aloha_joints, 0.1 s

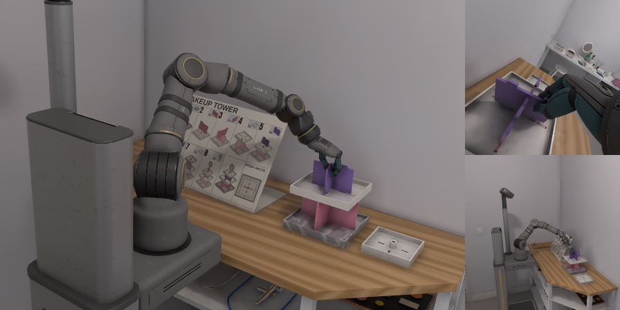R joints -33 43 -59 94 1 36 87, 555 -193 180, 31 -4 -95, -3 -100 4, 0, tips 11 32 104, 17 42 105, 4 44 105. Torso joints 568. Base. Camera -760 -715 736, 78 51 -36, 56 -82 6
[-0.571, 0.753, -1.037, 1.634, 0.009, 0.626, 1.518, 0.00, 0.011, 0.032, 0.104, 0.017, 0.042, 0.105, 0.004, 0.044, 0.105, 0.568, 0.000, 0.000, 0.000]

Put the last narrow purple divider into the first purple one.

[-0.576, 0.776, -1.048, 1.606, 0.020, 0.682, 1.557, 0.00, 0.018, 0.071, 0.078, 0.015, 0.011, 0.083, 0.004, 0.031, 0.098, 0.567, 0.000, 0.000, 0.000]
